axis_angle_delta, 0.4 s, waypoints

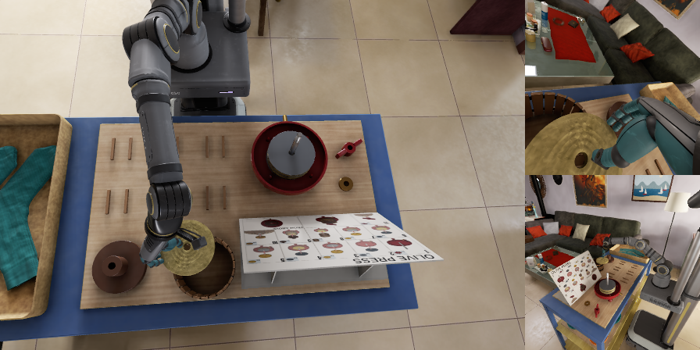R 666 -34 959, 3 22 -97, 52 -84 -18, 41, tips 13 12 105, 18 66 106, 3 65 106. Base. Camera 725 112 1692, -30 11 -95, 8 99 9

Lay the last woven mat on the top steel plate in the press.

position: -2.2 -1.8 0.1; rotation: 0.71 0.08 -0.70 29.7; gripper: 3.2; thumb: 0.0 0.5 0.0; index: 0.0 -0.5 0.0; middle: 0.0 -0.4 0.0
base: 0.0 0.0 0.0
